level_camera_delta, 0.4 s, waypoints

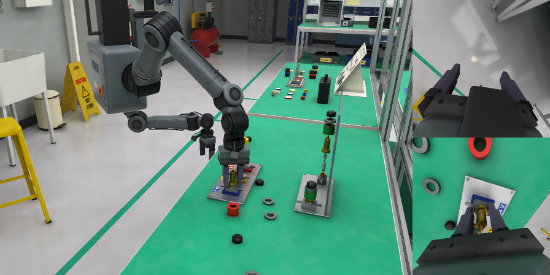R 89 619 1104, 0 100 0, -99 0 -13, 36. L 7 903 1883, 0 100 0, 46 0 -89, 94. Base. Camera 1468, 0 39 92, 100 0 0

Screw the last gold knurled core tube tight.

R499500500500402499500 L499500499 B500500500
